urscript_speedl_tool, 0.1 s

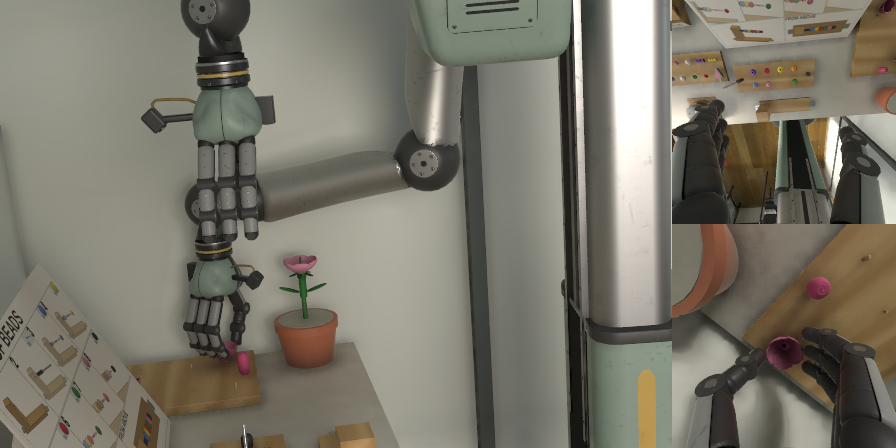R -231 542 1507, 0 100 -1, -54 -1 -84, 43, tips 0 -30 145, 23 28 147, 0 30 147, -23 28 147. L -134 236 1094, 0 100 0, 3 0 100, 126, tips 0 76 145, 23 -74 147, 0 -74 147, -23 -74 147. Base. Camera 589, -2 23 97, 100 8 0

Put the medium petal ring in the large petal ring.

speedl(in_tool([-0.001, 0.001, -0.018, 0.00, 0.00, 0.00]), a=5) # right
rq_move(200) # right
set_thumb([0.000, 0.000, 0.000]) # right
set_index([0.000, -0.011, 0.000]) # right
set_middle([0.000, -0.009, 0.001]) # right
set_ring([0.000, -0.011, 0.000]) # right
speedl(in_tool([0.000, 0.000, 0.000, 0.00, 0.00, 0.00]), a=5) # left
rq_move(0) # left
set_thumb([0.000, 0.000, 0.000]) # left
set_index([0.000, 0.000, 0.000]) # left
set_middle([0.000, 0.000, 0.000]) # left
set_ring([0.000, 0.000, 0.000]) # left
set_base([0.000, 0.000, 0.00])
